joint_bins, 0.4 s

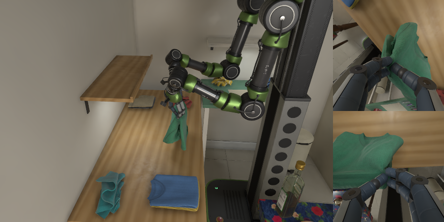R joints -15 6 106 47 -102 124, 440 -25 253, -18 9 -98, -2 -100 -8, 0, tips 0 -9 145, 12 3 146, -12 3 147. L joints -4 -1 117 27 -95 154, 435 134 252, -25 -6 -97, 73 -67 -15, 0, tips 0 12 145, 12 -2 146, -12 -3 147. Torso joints 799. Base. Camera 395 1179 891, 8 -86 -51, -100 -9 -1

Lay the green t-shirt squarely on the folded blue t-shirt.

128 128 128 128 128 128 0 128 128 128 128 128 128 128 128 128 128 128 128 128 128 128 0 128 128 128 128 128 128 128 128 128 128 128 128 128
